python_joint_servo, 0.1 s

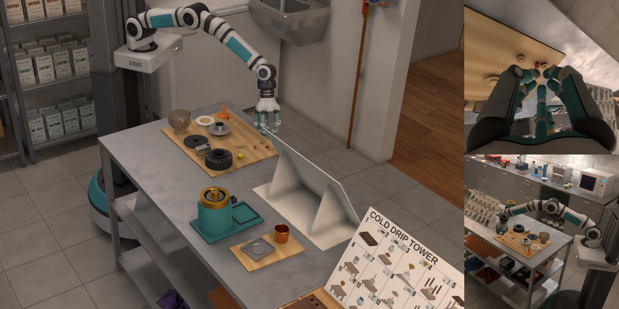R joints 13 64 55 -21 47 57, 803 -233 857, 20 -32 -93, 50 -78 37, 20, tips 0 -18 147, 17 -6 146, 11 15 146, -10 15 147, -17 -5 147. Torso joints 662. Base. Camera 1534 -2291 2146, -34 77 -54, 91 41 1
arm.servo_j([0.219, 1.109, 0.961, -0.366, 0.825, 0.999])
arm.gripper.move(0.020)
arm.move_thumb(0.000, -0.018, 0.147)
arm.move_index(0.017, -0.006, 0.146)
arm.move_middle(0.011, 0.015, 0.146)
arm.move_ring(-0.010, 0.015, 0.147)
arm.move_little(-0.017, -0.005, 0.147)
torso.move(0.662)
base.move(0.000, 0.000, 0.000)

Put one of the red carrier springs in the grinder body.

arm.servo_j([0.244, 1.037, 1.084, -0.277, 0.733, 0.727])
arm.gripper.move(0.037)
arm.move_thumb(0.000, -0.028, 0.147)
arm.move_index(0.026, -0.009, 0.146)
arm.move_middle(0.017, 0.023, 0.146)
arm.move_ring(-0.016, 0.023, 0.147)
arm.move_little(-0.026, -0.008, 0.147)
